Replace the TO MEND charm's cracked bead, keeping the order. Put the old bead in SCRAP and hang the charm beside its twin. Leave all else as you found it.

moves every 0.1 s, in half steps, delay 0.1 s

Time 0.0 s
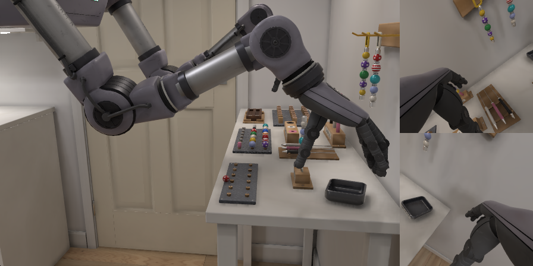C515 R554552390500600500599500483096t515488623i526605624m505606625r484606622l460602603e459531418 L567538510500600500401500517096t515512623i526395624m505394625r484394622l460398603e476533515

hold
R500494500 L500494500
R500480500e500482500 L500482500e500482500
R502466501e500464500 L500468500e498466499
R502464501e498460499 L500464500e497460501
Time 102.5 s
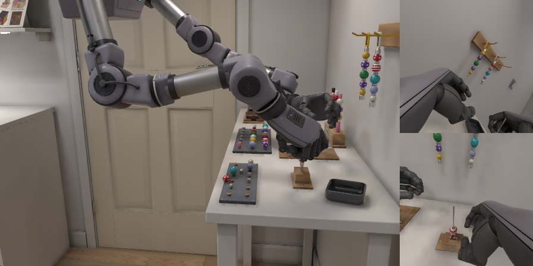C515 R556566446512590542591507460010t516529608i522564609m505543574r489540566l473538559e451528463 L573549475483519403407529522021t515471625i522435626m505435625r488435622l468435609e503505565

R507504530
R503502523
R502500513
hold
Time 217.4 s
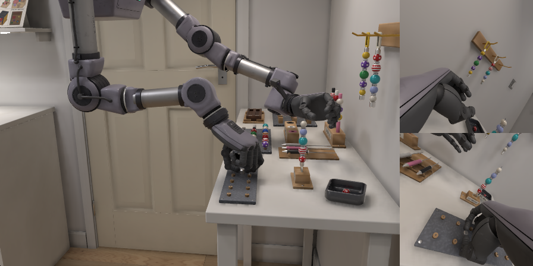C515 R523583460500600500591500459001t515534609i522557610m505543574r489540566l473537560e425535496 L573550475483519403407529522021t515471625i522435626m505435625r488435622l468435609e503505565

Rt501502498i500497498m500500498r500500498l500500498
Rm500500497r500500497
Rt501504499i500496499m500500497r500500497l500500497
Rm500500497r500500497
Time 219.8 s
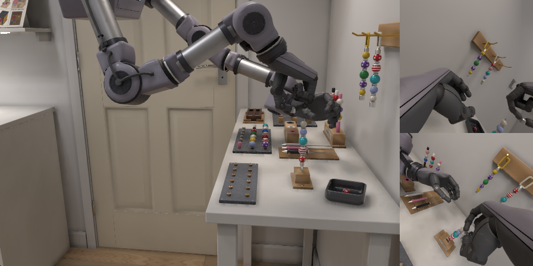C515 R553543450500600500598500517001t515534608i522556610m505544566r488541559l473539554e460526467 L573549475483519403407529522021t515471625i522435626m505435625r488435622l468435609e503505565

R521514502
R510510502
hold
hold
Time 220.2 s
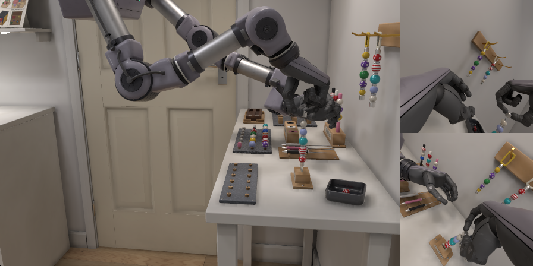C515 R557546450500600500599500517001t515534608i522556610m505544566r488541559l473539554e463526469 L573550475483519403407529522021t515471625i522435626m505435625r488435622l468435609e503505565

R500504500
R500506500
R500506500
R500504500
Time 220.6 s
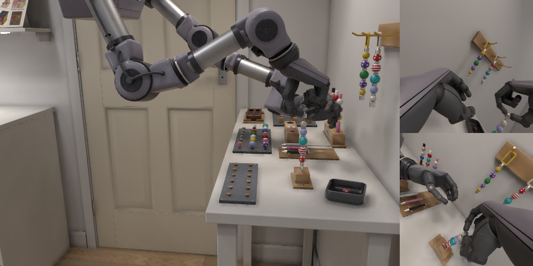C515 R557546450500600500599500517001t515534608i522556610m505544566r488541559l473539554e462526469 L573550475483519403407529522021t515471625i522435626m505435625r488435622l468435609e503505565

R500504500
R500504500
hold
hold
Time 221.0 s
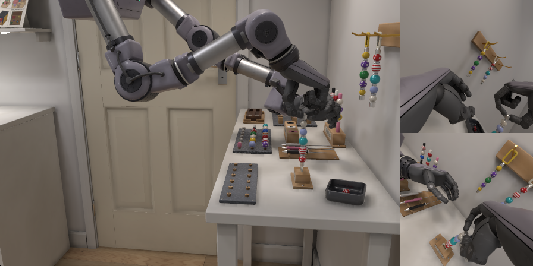C515 R557547450500600500599500517001t515534608i522556610m505544566r488541559l473539554e462526469 L573549475483519403407529522021t515471625i522435626m505435625r488435622l468435609e503505565

hold
R500502500500512500500t502505498i500496497m500500499r500500499l500500499
R500504500500526500500i500495497m500500498r500501498l500501498
R500504500500548500500r500501498
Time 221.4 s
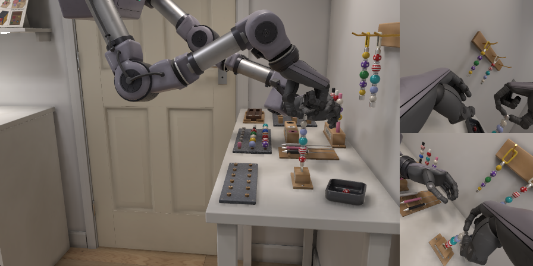C515 R557547450500600500599500511001t515534608i522556609m505544566r488542559l473539553e462527471 L573549475483519403407529522021t515471625i522435626m505435625r488435622l468435609e503505565

R497502499500566500500m500501498r500501498l500501498
R497502499500574500500
R498502501498578501500
R498500501498578501500
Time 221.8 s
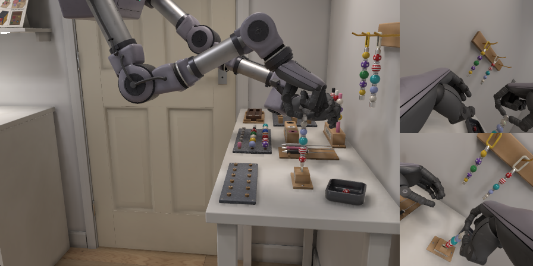C515 R557548450500600501593500464001t515534608i522556609m505545564r488543557l472540551e463528485 L573550475483519403407529522021t515471625i522435626m505435625r488435622l468435609e503505565

R496500502498578501500
R496500502498576501500
R498500501498576501500
R499500503498578501500
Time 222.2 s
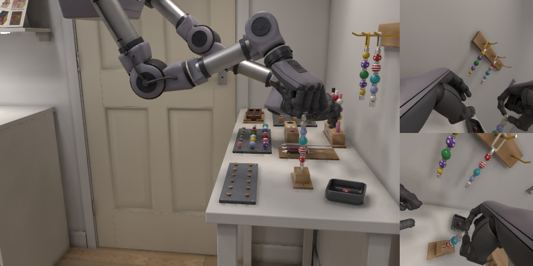C515 R556548450500600500559500419001t515534608i522556609m505545564r488543556l472540551e469526495 L573550475483519403407529522021t515471625i522435626m505435625r488435622l468435609e503505565

R499502503500578500500
R499502503500578500500
R499500503501576502500
R499500503501576502500
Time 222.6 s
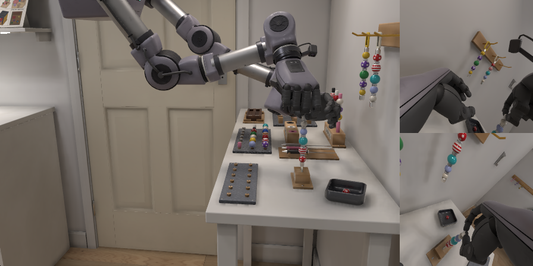C515 R556548450501600500505500400001t515534608i522556609m505545564r488543556l472540551e480519497 L573549475483519403407529522021t515471625i522435626m505435625r488435622l468435609e503505565

R498500501498570501500t501504499i500496499m500500499
R498500501498546501500t500501500i500499500m500500499
Rt500499500i500500499m500500501
Ri500501500m500500501
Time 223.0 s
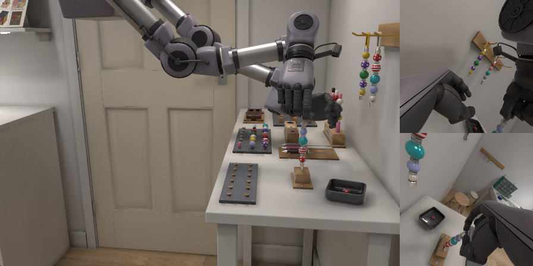C515 R556548451500600499464499407002t515534609i522556610m505545563r488543556l472540551e487513495 L573549475483519403407529522021t515471625i522435626m505435625r488435622l468435609e503505565

Rt500499500
Rt500499500i500501500
Rt500497500i500503500
Rt501495500i501507500m500499503r500499503l500499502
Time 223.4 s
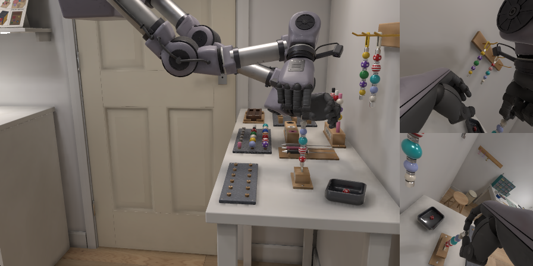C515 R556548451500600499465499407005t515532608i522558609m505545564r488543556l472540551e487513495 L573549475483519403407529522021t515471625i522435626m505435625r488435622l468435609e503505565

Rt501496500i501505500m500499506r500499505l500499504
Rt500499500m500499507r500499505l500499504
R500498500m500500506r500499505l500499505
R500492500t500501500m500500504r500499504l500499504
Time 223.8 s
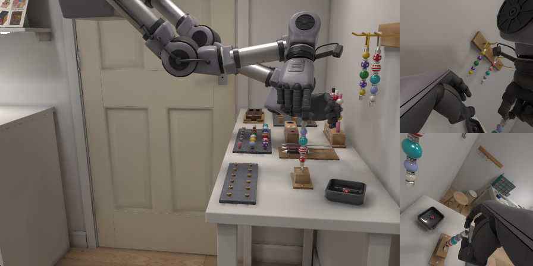C515 R556548451500600499465499406009t515529608i522563609m505544571r489541562l473539556e487513495 L573549475483519403407529522021t515471625i522435626m505435625r488435622l468435609e503505565

R500484500m500500503r500499503l500499504
R500474500r500499502l500499502
R500470500
R500478500
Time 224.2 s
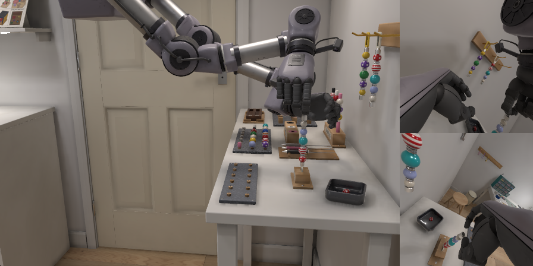C515 R555543451500600499465499406009t515529608i522563609m505544574r489540566l473538559e488513495 L573549475483519403407529522021t515471625i522435626m505435625r488435622l468435609e503505565

hold
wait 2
Rt500499501i500502502m500500501
Rt500493508i501510510m500500511
Rt499478515i502526516m500511532
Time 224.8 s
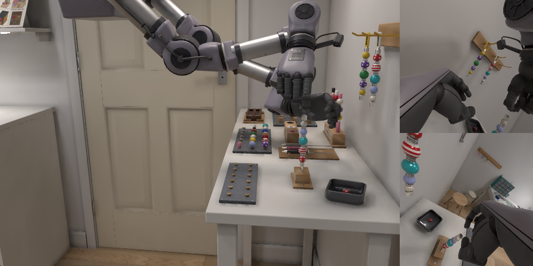C515 R556542451500600499465499406010t515529609i522564611m505544575r489540566l473538559e488512495 L573549475483519403407529522021t515471625i522435626m505435625r488435622l468435609e503505565

Rt500468514i503535512m500541547
Rt500467506i503529504m500554538
Ri501513499m500549516
Ri501505498m500527501
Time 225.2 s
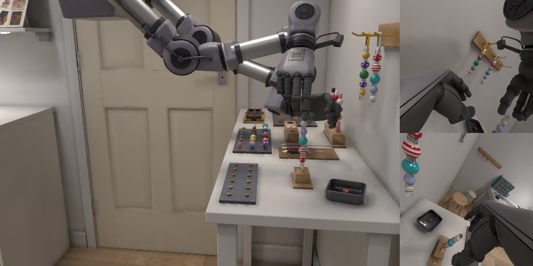C515 R556542451500600499465499406087t515493624i526603625m505588626r489540566l473538559e488512495 L573549475483519403407529522021t515471625i522435626m505435625r488435622l468435609e503505565

Rm500511499
hold
hold
hold
R504488500500488500500t500505502i500501500m500499500
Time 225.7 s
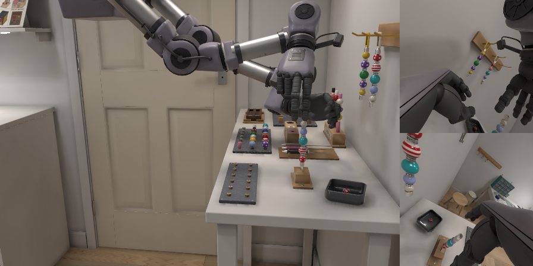C515 R556542451500600499465499406096t515488623i526602626m505606625r489540566l473538559e488512495 L573549475483519403407529522021t515471625i522435626m505435625r488435622l468435609e503505565

R510480502500470500500t500509501i500498500m500496500
R508486503502446499500t500511501i499495500m500492500
R501498502501426502500t500511500i499492500m500490500
R498502501500416500500t500508500i499491499m500489500
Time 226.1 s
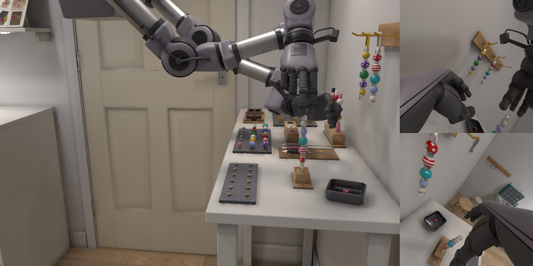C515 R557539451500600500493500400086t515497624i525597626m505600625r489540566l473538559e482517497 L573549475483519403407529522021t515471625i522435626m505435625r488435622l468435609e503505565

R498502501500414500500i499490500m500490500
R500502500500414500500t500502499i499490500m500489500
R499502498500414500500t500505500i499490500m500489500
R497502499500416500500t500508500i499490500m500489500
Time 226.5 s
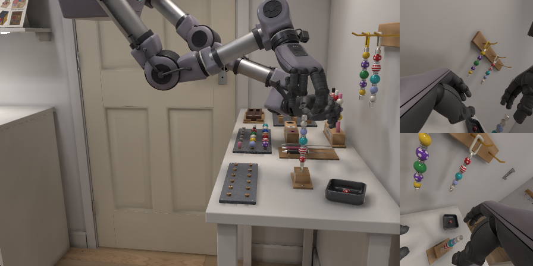C515 R557540451500600500555500416066t515504625i524584626m505586625r489540566l473538559e472524495 L573550475483519403407529522021t515471625i522435626m505435625r488435622l468435609e503505565

R497502499500416500500t500510500i499490500m500489500
R500502500500414500500t500510500i499489500m500489500
R500502500502414499500t500510500i499489500m500489500
R499502498502414499500t500510500i499494500m500495500
